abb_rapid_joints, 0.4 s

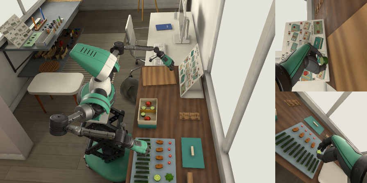R joints 51 131 -47 122 126 -43 -16, 364 -452 1057, 0 0 -100, 98 18 0, 11, tips 15 33 125, 24 60 125, 6 60 125, -10 40 66, -21 39 60. L joints 60 86 -58 88 113 -42 -81, 550 493 943, 46 28 -84, -52 85 0, 17, tips 15 -24 124, 15 -68 126, 6 -44 69, -9 -41 61, -21 -40 55. Torso joints 244. Base. Camera 486 -1142 2214, -12 72 -69, 99 9 -7
T_ROB_R: MoveAbsJ [51.4,130.8,-47.5,121.9,125.8,-43.0,-15.8], vmax, fine, tool0;
T_ROB_R: g_MoveTo 11.5;
T_ROB_R: Set_thumb [14.9,33.4,124.7];
T_ROB_R: Set_index [23.8,59.8,125.2];
T_ROB_R: Set_middle [6.5,59.9,125.2];
T_ROB_R: Set_ring [-9.8,39.9,66.1];
T_ROB_R: Set_little [-21.4,39.0,59.6];
T_ROB_L: MoveAbsJ [59.6,86.4,-57.9,87.9,113.0,-41.7,-81.1], vmax, fine, tool0;
T_ROB_L: g_MoveTo 16.5;
T_ROB_L: Set_thumb [15.2,-24.2,124.1];
T_ROB_L: Set_index [14.6,-67.6,125.8];
T_ROB_L: Set_middle [6.5,-43.9,68.6];
T_ROB_L: Set_ring [-9.5,-40.9,60.7];
T_ROB_L: Set_little [-21.4,-40.1,54.8];
Set_torso [243.5];
Set_base [0.0,0.0,0.0];

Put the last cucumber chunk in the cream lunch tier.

T_ROB_R: g_MoveTo 12.0;
T_ROB_R: Set_thumb [14.9,33.2,124.7];
T_ROB_R: Set_ring [-9.8,40.0,66.2];
T_ROB_R: Set_little [-21.1,39.2,59.1];
T_ROB_L: MoveAbsJ [60.0,88.4,-56.8,108.0,89.3,-39.0,-48.2], vmax, fine, tool0;
T_ROB_L: g_MoveTo 2.0;
T_ROB_L: Set_thumb [15.4,-30.6,123.3];
T_ROB_L: Set_index [15.3,-61.1,124.6];
T_ROB_L: Set_middle [6.4,-43.9,69.3];
T_ROB_L: Set_ring [-9.5,-41.0,60.6];
T_ROB_L: Set_little [-21.2,-40.1,54.7];
Set_base [-0.1,-0.1,0.0];
